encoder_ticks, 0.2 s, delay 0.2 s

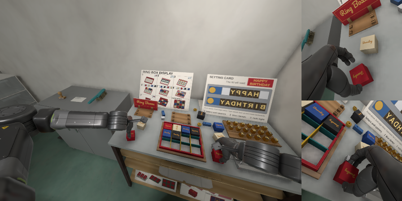R joints 92 62 -104 128 -138 68 -100, 441 -230 42, 0 0 -100, 100 -4 0, 44, tips 15 18 124, 24 76 125, 6 77 125, -10 40 64, -21 39 57. L joints 94 58 -101 127 45 -83 96, 447 245 64, 0 1 -100, -93 -36 0, 56, tips 14 -11 125, 24 -82 126, 6 -82 126, -10 -40 66, -21 -39 59. Torso joints 257. Base. Head 15 31. Camera 115 23 543, 79 22 -58, 26 -97 -2
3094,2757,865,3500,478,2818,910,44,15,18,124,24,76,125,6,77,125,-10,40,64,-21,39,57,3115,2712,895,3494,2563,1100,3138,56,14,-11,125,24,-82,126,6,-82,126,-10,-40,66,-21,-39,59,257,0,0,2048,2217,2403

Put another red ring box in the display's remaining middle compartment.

3173,2726,927,3505,603,2893,877,29,16,26,123,23,71,125,6,71,124,-10,40,59,-21,40,55,3115,2712,895,3493,2563,1101,3138,56,14,-11,125,24,-82,126,6,-83,126,-10,-40,66,-21,-39,59,257,0,0,2048,2216,2403
